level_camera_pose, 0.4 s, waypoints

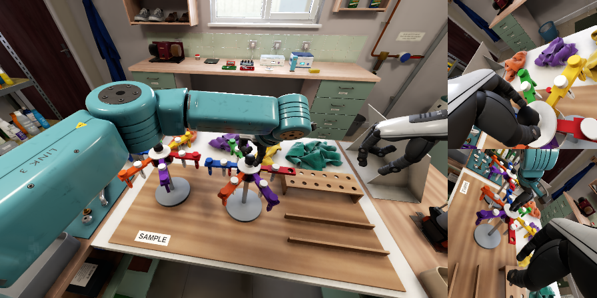R 322 258 245, 0 100 0, -76 0 65, 9, tips 15 29 124, 15 64 125, 6 43 74. L 81 353 367, 1 100 0, 55 0 -84, 22, tips 16 -21 124, 15 -73 126, 6 -43 74. Base. Head 8 41. Camera 628, 0 65 76, 100 0 0
R581564311500600500424500565009t500500500i500500500m500500500 L520588342501600500555500416022t500500500i500500500m500500500 B500500500 E500500

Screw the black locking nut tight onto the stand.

R580564311500600500424500565009i500501500 L520588342500600500585500448022
